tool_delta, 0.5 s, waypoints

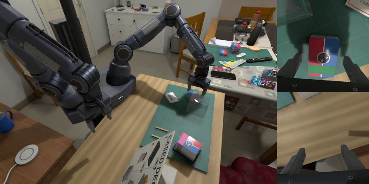R -173 469 347, -1 100 0, -66 0 -75, 72. L 321 607 653, 0 100 0, -60 0 80, 84. Base. Camera 647, -3 67 75, 100 5 0

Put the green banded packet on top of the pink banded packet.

R499500501501500500500 L500500512501501501460 B500500500
